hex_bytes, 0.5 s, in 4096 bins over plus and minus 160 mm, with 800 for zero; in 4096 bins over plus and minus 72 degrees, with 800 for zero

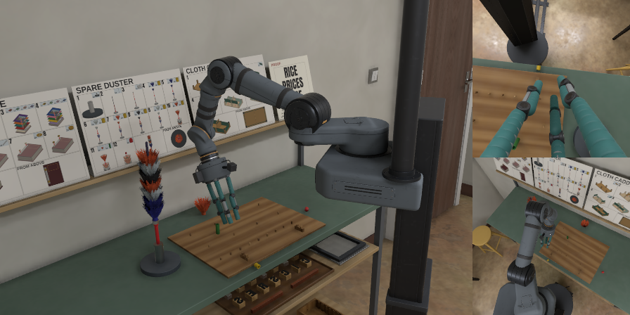R -50 713 1357, 29 89 -35, -4 -35 -94, 35. Base. Camera 888, -1 35 94, 100 4 0

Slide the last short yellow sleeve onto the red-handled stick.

89E69FB2675F867493B93800800800
